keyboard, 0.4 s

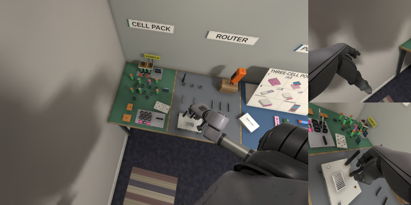R 236 862 256, 0 100 0, -44 0 90, 21, tips 15 29 124, 22 65 125, 5 65 125, -11 40 66, -27 38 59. L -243 691 -223, 1 96 30, 92 11 -37, 96, tips 15 12 123, 26 -105 124, 5 -106 125, -16 -106 122, -40 -102 103. Base. Camera 960, 0 93 36, 100 0 0

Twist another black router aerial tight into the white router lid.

R> f26 q7
